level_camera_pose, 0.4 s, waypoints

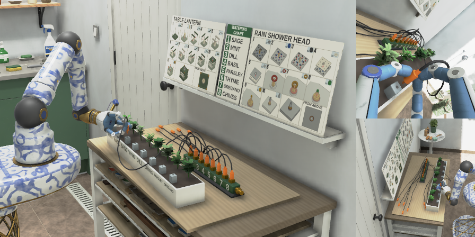R -203 618 1774, 86 9 -51, -47 -26 -84, 7, tips 0 -15 134, 7 8 131, -5 7 131. Base. Camera 1623, 0 31 95, 100 0 0
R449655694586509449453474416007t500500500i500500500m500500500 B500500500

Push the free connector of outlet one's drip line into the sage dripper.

R449659694586509449453473416000t500515489i488489489m510490489
